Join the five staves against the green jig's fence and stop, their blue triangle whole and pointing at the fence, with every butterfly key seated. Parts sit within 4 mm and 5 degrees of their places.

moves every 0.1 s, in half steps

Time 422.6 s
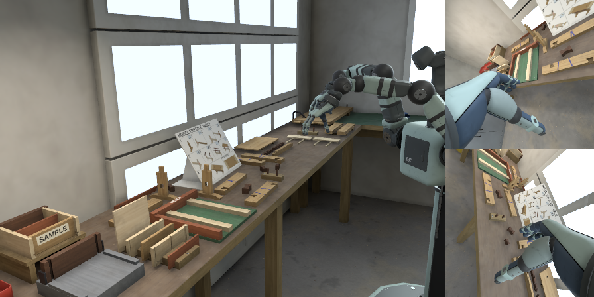C515 R624584729500600500402500481080t513490603i518589604m503590605r489590602e680535684 L590585619501600500598499519080t513510603i518411604m503411605r489410602e681546599

R503498497 L503498497
R503494497 L503494497
R503484497e498486501 L503486497e498488501
R503472497e496472501 L504472499e497472500
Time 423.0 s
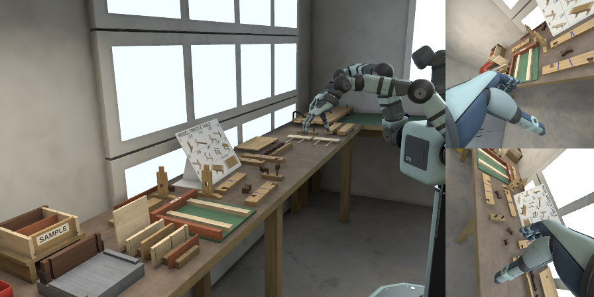C515 R624582729500600500402500481080t513490603i518589604m503590605r489590602e680534685 L590583619501600500598499519080t513510603i518411604m503411605r489410602e681545599

R504458499e496460501 L504458499e497462500
R504448499e500458503 L503450497e495462504
R503446497e504456505 L503446497e497462505
R502452499e500458503 L503452497e498462504
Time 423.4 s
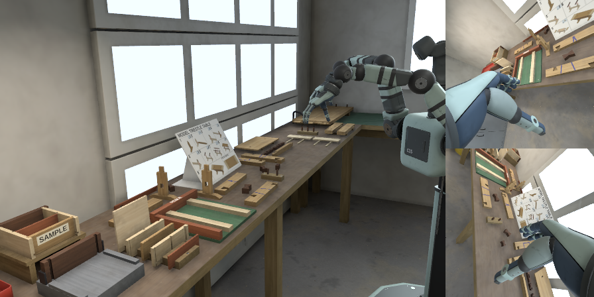C515 R624572729500600500402500481080t513490603i518589604m503590605r489590602e681524685 L590572619501600500598499519080t513510603i518411604m503411605r489410602e681537599

R502458499e497460503 L503458497e498462501
R503458497e497460500 L503460497e496462501
R503458497e497458500 L503458497e496460501
R503454497e498458501 L503454497e497460503
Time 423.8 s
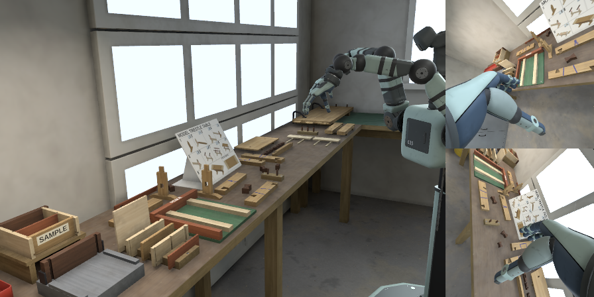C515 R624563729500600500402500481080t513490603i518589604m503590605r489590602e681515685 L590563619501600500598499519080t513510603i518411604m503411605r489410602e681528599

R503456497e498460501 L504456499e498460501
R503458497e498460501 L504458499e497462503
R504460499e496460501 L504460499e497462500
R503460497e496460501 L503460497e497462500
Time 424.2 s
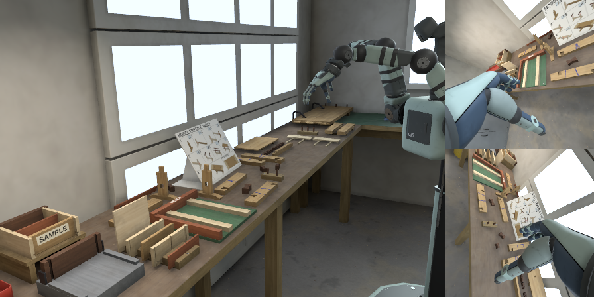C515 R624554729500600500402500481080t513490603i518589604m503590605r489590602e681507685 L590554619501600500598499519080t513510603i518411604m503411605r489410602e681519599

R502462499e494460500 L503462497e497460500
R502470499e490460498 L503470497e496460495
R503482497e493476498 L503484497e497474497
L503496497e497494500
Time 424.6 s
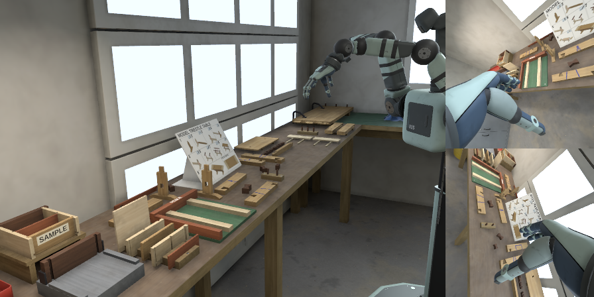C515 R624549729500600500402500481080t513490603i518589604m503590605r489590602e680499684 L590550619501600500598499519080t513510603i518411604m503411605r489410602e681510598

hold
hold
hold
hold
B502500499
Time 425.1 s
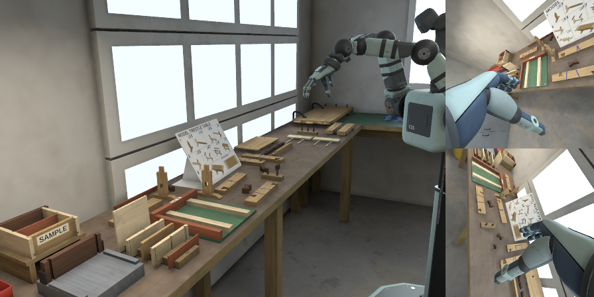C515 R623549729500600500402500481080t513490603i518589604m503590605r489590602e680499684 L590550619501600500598499519080t513510603i518411604m503411605r489410602e681511599

B507499495
B514497491
R497500500 B522495486
B529494482
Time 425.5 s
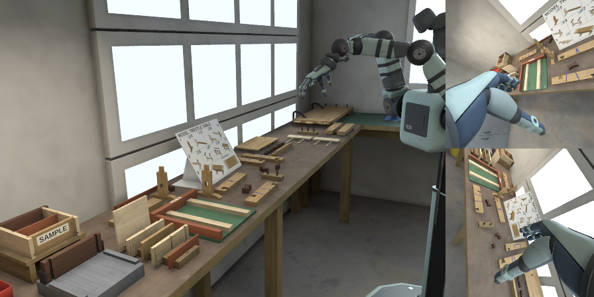C515 R621548731500600500401500483080t513490603i518589604m503590605r489590602e675499686 L585549622501600500599499517080t513510603i518411604m503411605r489410602e674511600

B535493477
B540491474
B545490471
B549490469
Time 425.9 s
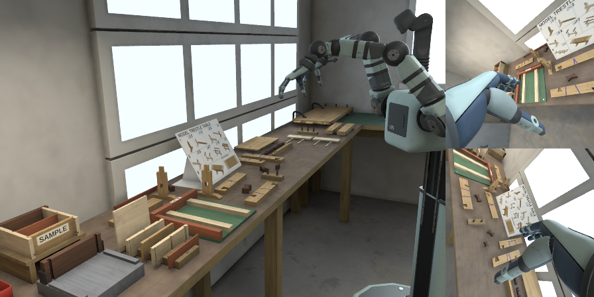C515 R610549740500600500400500490080t513490603i518589604m503590605r489590602e662499691 L566550634501600500600499509080t513510603i518411604m503411605r489410602e654511605

B552489466
B554488464
B555487464
B557487464
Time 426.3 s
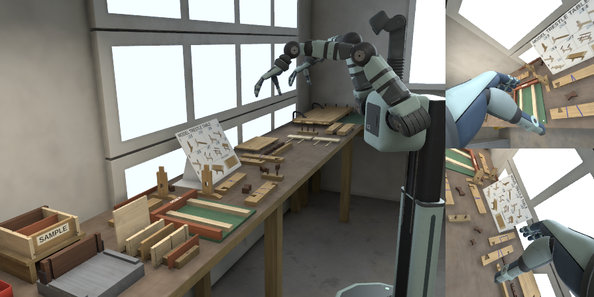C515 R598549753500600500400500501080t513490603i518589604m503590605r489590602e644499698 L543550652501600500600499498080t513510603i518411604m503411605r489410602e628511614

B555488465
B554488465
B551489466
B548489469
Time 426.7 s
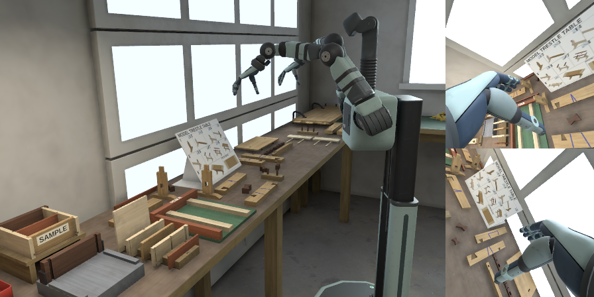C515 R587549767500600500401500512080t513490603i518589604m503590605r489590602e628499708 L521550673501600499599499488080t513510603i518411604m503411605r489410602e602511626

B543491472
B538492475
B532493479
B526494483
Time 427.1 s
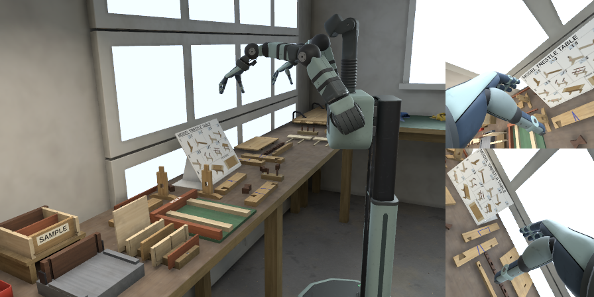C515 R580549779500600500402500519080t513490603i518589604m503590605r489590602e616499716 L507550690501600499598499480080t513510603i518411604m503411605r489410602e585510636

B520496487
B513498492
B506499496
hold
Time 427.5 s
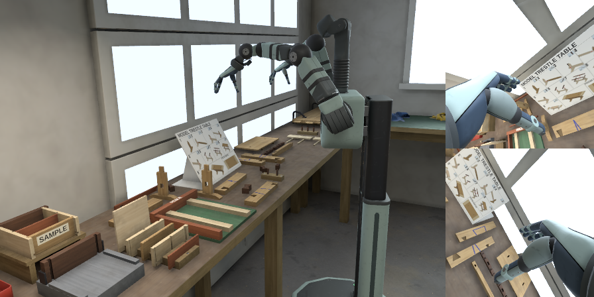C515 R578549783500600500402500522080t513490603i518589604m503590605r489590602e612499719 L502550696501600499597499478080t513510603i518411604m503411605r489410602e578510640

hold
hold
hold
hold
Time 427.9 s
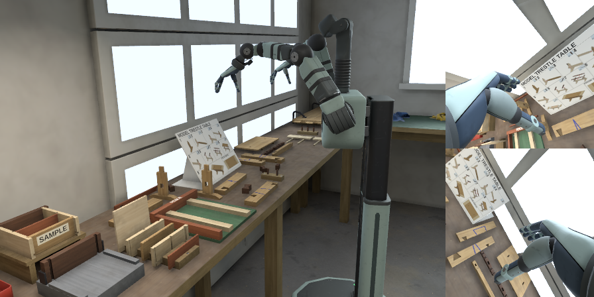C515 R579549782500600500402500522080t513490603i518589604m503590605r489590602e612499719 L504549695501600499597499478080t513510603i518411604m503411605r489410602e578511640

hold
hold
hold
R500518497500492500500t500501500i500499500m500499500r500499500e501502510 L487514490501502502500t500499500i500501500m500501500r500502500
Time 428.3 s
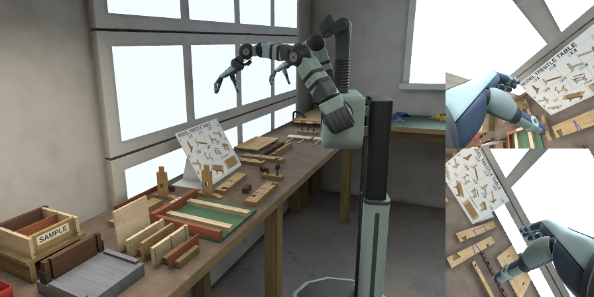C515 R578549783500600500402500522080t513490603i518589604m503590605r489590602e612499719 L503550696501600499597499478080t513510603i518411604m503411605r489410602e578511640

R492544499500484500500t500504501i500496501m500495500r500495500e503502521 L468536488t500496501i500504501m500505500r500505500
R481570503500474500500t500508501i500493501m500492500r500492500e504504536 L463566484501504502500t500492501i500507501m500508500r500508500
R476586502500468500500t500508501i500493501m500490500r500490500e491512548 L472588479501506502500t500492501i500507501m500510500r500505500
R477594501500464500500t500506500i500494500m500495500r500495500 L498602476500508500500t500494500i500506500m500505500r500505500
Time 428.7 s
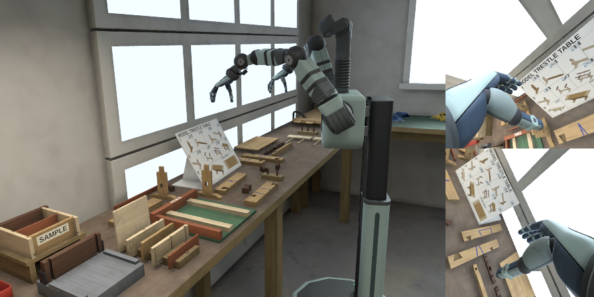C515 R575563783500600500400500504072t513497605i518582606m503582605r490582602e612500726 L496563693500600500597500475072t513503605i518418606m503418605r490417602e571512635

R480594501501464502500t500504500i500496500m500496500r500496500 L520604477500508500500t500496500i500504500m500504500r500505500
R481594503501464502500t500508501i500496500e474530568 L528604481501508502500t500492501i500504500
R480596501500464500500t500501500i500499500m500499500r500499500e481534569 L527608482501508502500t500499500i500501500m500501500r500501500
R479594503500464500500m500499500 L519610486500508500500m500501500r500501500
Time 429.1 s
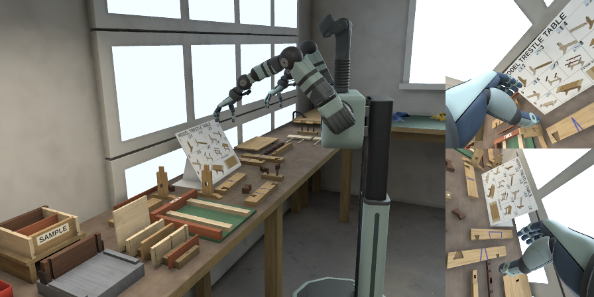C515 R570584784500600500403500477062t513503605i518577606m503578605r490578602e606506740 L501586689499600500595501469061t513497605i518423605m503422605r490422602e566513628

R474596504501464502500 L511612488500506500500
R474596504501462502500e478556569 L508614491500508500500
R476596502500462500500e484560567 L509614489500508500500
R479594503500464500500 L511612488500508500500
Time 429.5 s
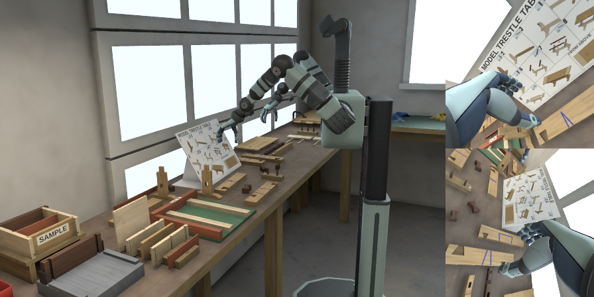C515 R564605786500600500413500451064t513501604i518577605m503578605r490578602e601518754 L503611687500600500593500464064t513499605i518423605m503422605r490422602e557521629

R480594501501464502500 L511610488500508500500
R477594501501464502500 L509608489500508500500
R477594501500464500500 L508606491500506500500
R479592503500466500500 L506588492500506500500
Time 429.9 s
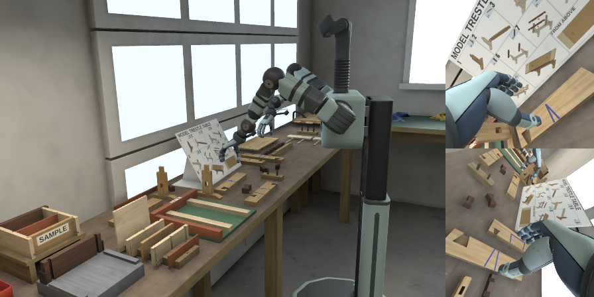C515 R558626787500600500430500429064t513501604i518577605m503578605r490578602e595536765 L505634685500600500591500459064t513499605i518423605m503422605r490422602e549533633

R479588503501466502500 L506564495
R483572502501472502500 L505532496501502502500
R489552499500480500500
R496526498500490500500 L503498495
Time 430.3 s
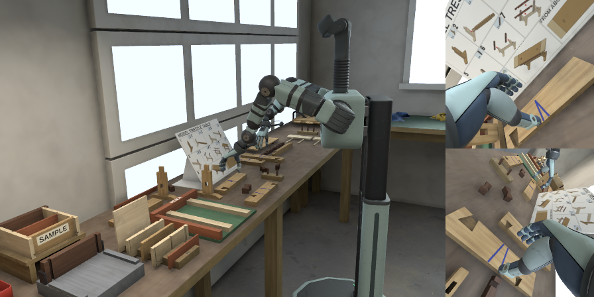C515 R554642788500600500446500416064t513501604i518577605m503578605r490578602e592553771 L505643685500600500590500457064t513499605i518423605m503422605r490422602e547539635

R502508496501496502500
hold
R502496496
hold
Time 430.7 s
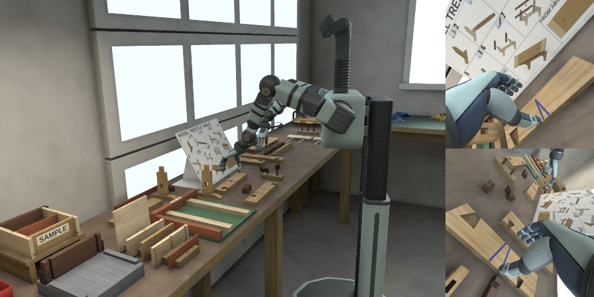C515 R554643788500600500448500415064t513501604i518577605m503578605r490578602e592555772 L505643685500600500590501457064t513499605i518422605m503422605r490422602e547539634

hold
R502496496 L503498497
R503494495
hold
R503498495
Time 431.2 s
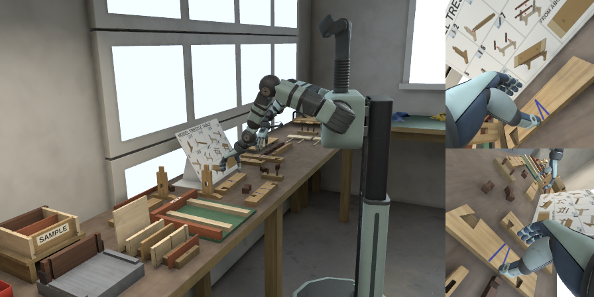C515 R554643788500600500448500415064t513501604i518577605m503578605r490578602e592554771 L505643685500600500590500457064t513499605i518422605m503422605r490422602e547539634

hold
hold
R503516497 L503518497
R503536497 L505540496
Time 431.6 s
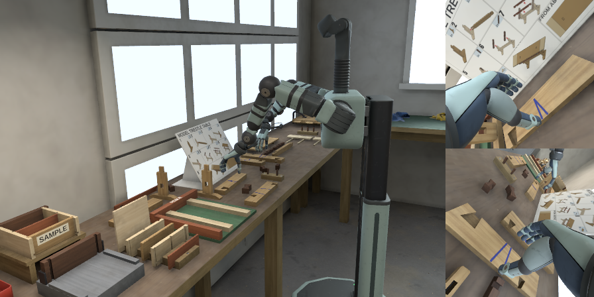C515 R554646787500600500448500415064t513501604i518577605m503578605r490578602e592556772 L506646685500600500590500457064t513499605i518422605m503422605r490422602e547540635

R503548497500498500500 L505554496500502500500
R502548499t500502500i500499500m500498500r500498500 L505556496t500498500i500501500m500502500r500502500
R504544499t500505500i500496500m500495500r500495500 L505550496t500495500i500504500m500505500r500505500
R503534497t500505500m500495500 L503538497500500500500m500505500r500505500
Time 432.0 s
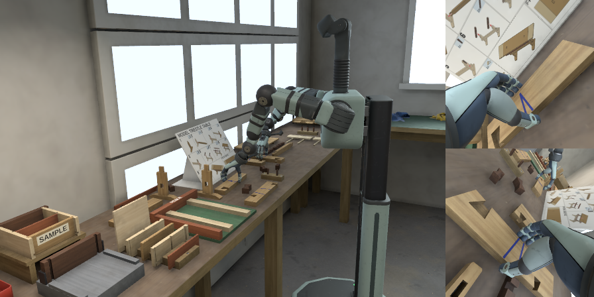C515 R554656788500600500448500414058t513504604i518575605m503574605r490575602e592565773 L506657685500600500590500456059t513496605i518425605m504425605r490425602e544549637

R503516497t500505500i500496500m500495500r500495500 L503520497t500495500i500504500m500501500r500505500
Rt500505500i500496500m500495500r500495500 Lt500495500i500505500m500499500r500505500
Rt500505500i500496500m500499500r500495500 Lr500501500
Rt500499500i500495500m500501500r500501500 Lt500499500i500499500m500501500
R502498496t500505500i500498500m500498500r500499500 Lt500488500i500506500m500504500r500502500
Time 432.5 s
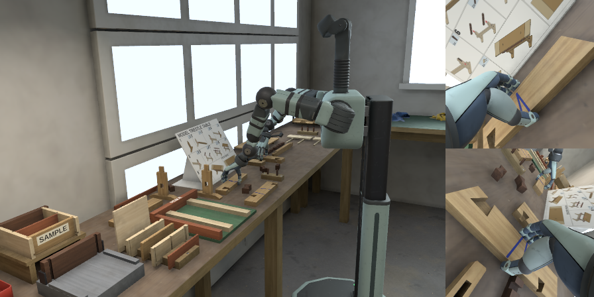C515 R554657788500600500448500414053t513506605i518571605m503572605r490571602e592567773 L506659684500600500590500456054t513493605i518428605m504425605r490428602e544551638

Rt501518498i500492499m500494499r500498500 Lt501476496i500513499m500508499r500503500
Rt502531494i500485498m500491498r500496500 Lt502468493i500518498m500509499r500505500
Rt502533493i500483498m500490498r500495500
Rt502533492i499481497m500489498 L500498497t502469492i499520497m500511498r500506500
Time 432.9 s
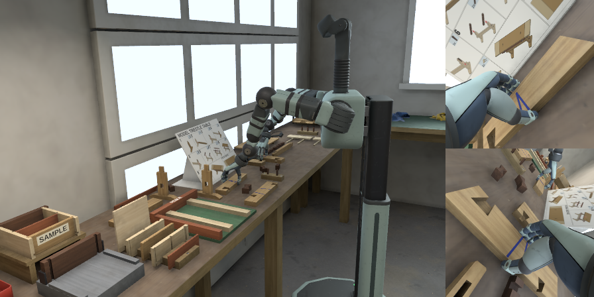C515 R554658788500600500448500414049t513508604i518570605m503571605r489571602e592567773 L506659684500600500590500456049t513490605i518428605m503428605r489428602e544551638

hold
hold
L500498497i500520497
hold
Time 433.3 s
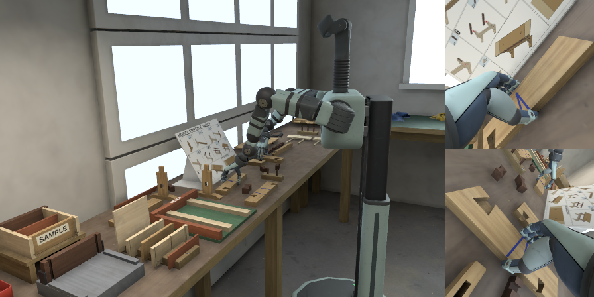C515 R554657788500600500448500414049t514509604i517570605m503571605r489571602e592567773 L506659684500600500590500456049t514490605i517429605m503429605r489429602e544551638

hold
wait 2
Re515494508 Lt500468492
Re525482513
Rt500532492r501495499e529482515
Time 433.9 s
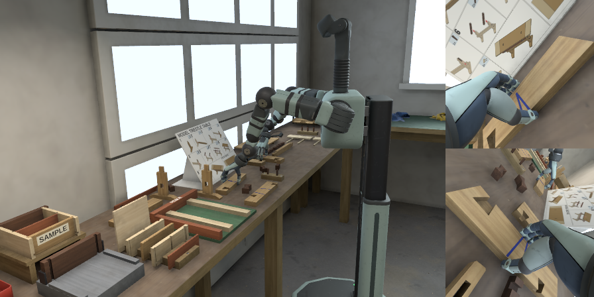C515 R554658788500600500448500414049t514509604i517570605m503571605r489571602e595565775 L506659684500600500590500456049t514490605i517429605m503429605r489429602e544551638

Re526486512
Re523492512
Re525496513
Re526496512
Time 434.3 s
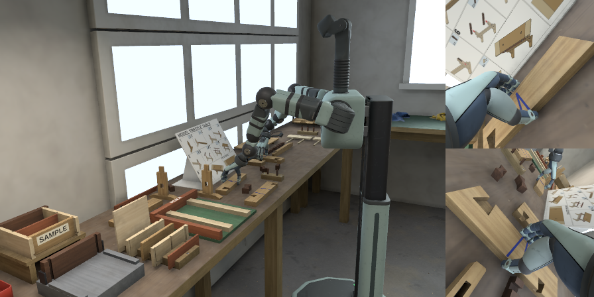C515 R554658788500600500448499414049t513509604i517570605m503570605r490570602e600561777 L506659684500600500590500456049t513490605i517429605m503429605r489429602e544551638

R503494497e525496510 L502496496
R503478497e518486506 L502478496
R502456496e511468498 L503456497
R498432489500504500500e512448492 L503430497
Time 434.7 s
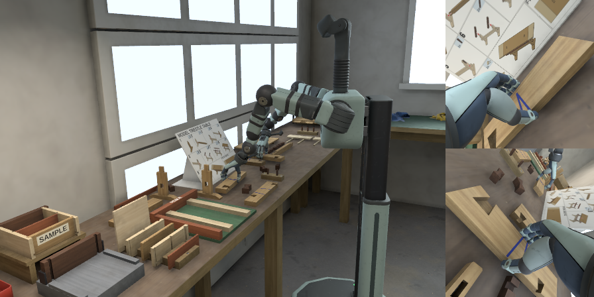C515 R554654788500600499448499414049t513509604i517570605m503570605r490570602e605557779 L506655684500600500590500456049t513490605i517429605m503429605r489429602e544548637

R490416477502510499500e515434490 L502410496
R478416456502522499500t499533492i501481497m501489498e515428484 L502398493
R466426436500532500500 L502392493
R459442422500540500500 L499392490
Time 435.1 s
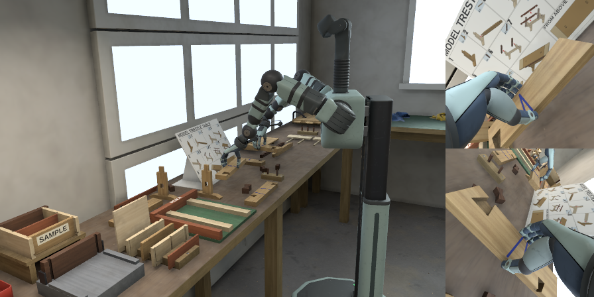C515 R549637779500600500436500423049t512509605i518570605m504571605r490571602e609541775 L506634684500600500590500456049t513490605i517429605m503429605r489429602e550532632

R455454414500546500500 L500394487e528440462
R451458410501548502500 L491408462
R451460410501546502500 L482430433500502500500t500468492r501505499
R450460408500546500500 L476460410
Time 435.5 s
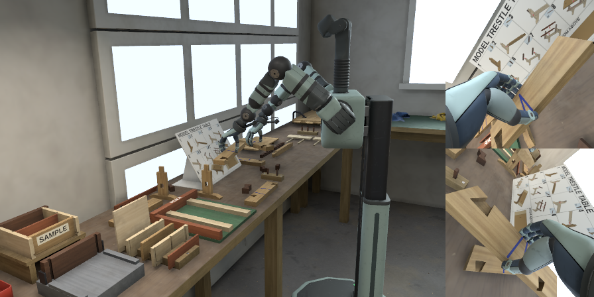C515 R539629761500600500414500450049t512509604i518570605m504571605r490571602e608530769 L504616677500600500590500455049t513490605i517429605m503429605r489430602e555520620

R450462408500548500500 L472484397500502500500
R449464410501548502500 L471500393500504500500
R450466411500548503500t502533492 L471502393
R450468408498550501500 L472506394500502500500
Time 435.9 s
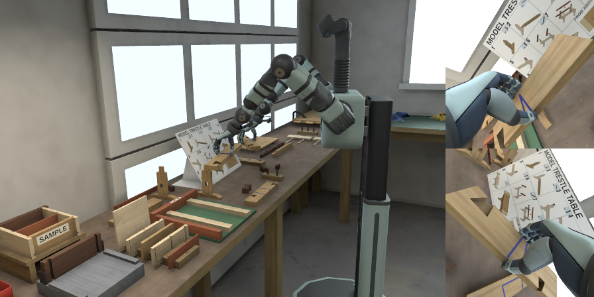C515 R528622742500600500401500483049t512509604i518570605m504571605r490571602e599522757 L498614654500600500588500453049t511490605i518429605m503428605r490432601e555519602

R452472407498550501500 L474508396500502500500
R452474407498550501500 L474516396500502500500
R449476407498550501500 L472524397500502500500
R450476408500550500500 L473534402500502500500
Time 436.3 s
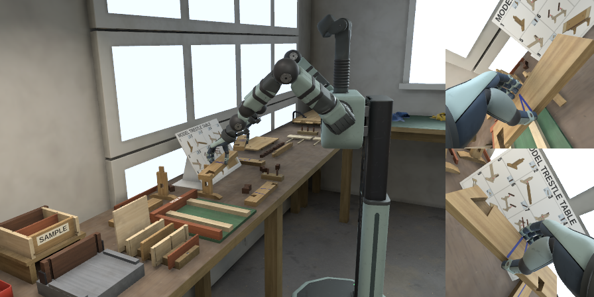C515 R517617723500600500402500520049t512509605i518570605m504571605r490571602e586516733 L491618633500600501588500452049t511490605i518429605m503428605r490432601e555523586

R451478413500548500500 L475542403498502501500t503468492r500504500
R461480428498540501500 L476544407498502501500e490548448
R471486445498532501500 L477544409500502500500
R486490472500518500500 L478542413500502500500
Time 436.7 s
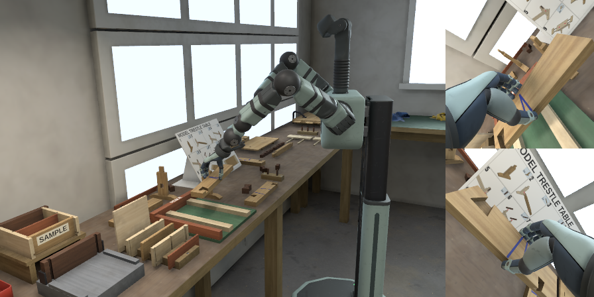C515 R508613706500600500412500548049t512509605i518570605m504571605r490571602e579519713 L486628612500600501587500450049t512490605i518429605m503428605r490432602e554532575

R498494491t503533492r499495500 L478542416498502501500
R503496503498502501500 L483534428498502501500
L487526445
L494512471
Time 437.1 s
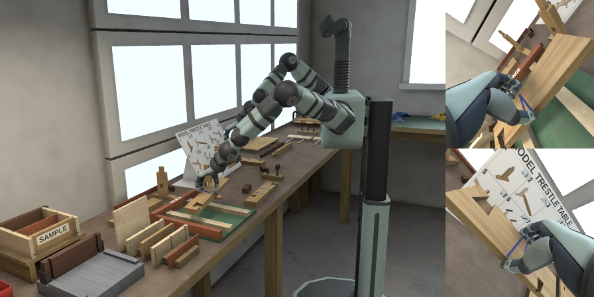C515 R507613705500600500414500551049t513509605i518570605m504570605r489571602e578519711 L481637596500600500586500449049t512490605i518429605m503428605r490432602e553540569

L501502489
hold
hold
L503496503
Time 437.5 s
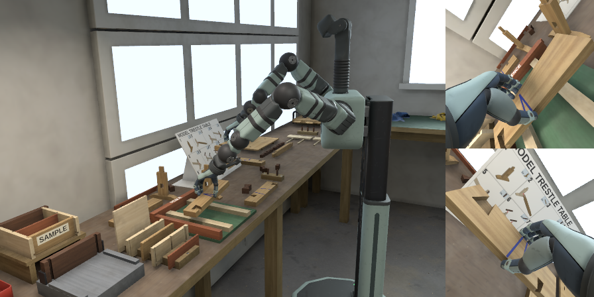C515 R507613705500600500414500551049t514509605i518570605m504570605r489571602e578519711 L481637594500600500586500449049t512490605i518429605m503428605r490432602e553541568

hold
R504498505 L503496500500502500500
R505498506 L504496502
hold
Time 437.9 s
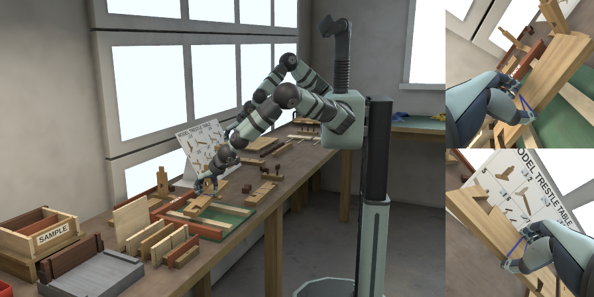C515 R507613705500600500414500551049t514509605i518570605m504570605r489571602e578519711 L481638594500600500586500448049t512490605i518429605m503428605r490432602e553541568

Lt503468492
hold
hold
L485500510
